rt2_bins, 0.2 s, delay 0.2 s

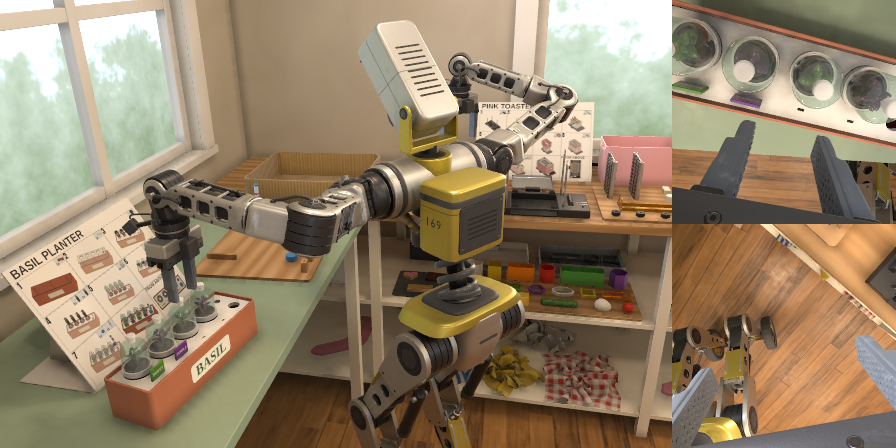R 281 -350 1116, 0 0 -100, 0 -100 0, 110. L 105 598 1027, 0 1 -100, 50 -86 -1, 46. Base. Camera -925 927 1583, 76 -52 -39, -58 -81 -6

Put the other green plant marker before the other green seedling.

0 128 128 128 128 128 128 0 152 98 124 129 128 131 149 128 128 128
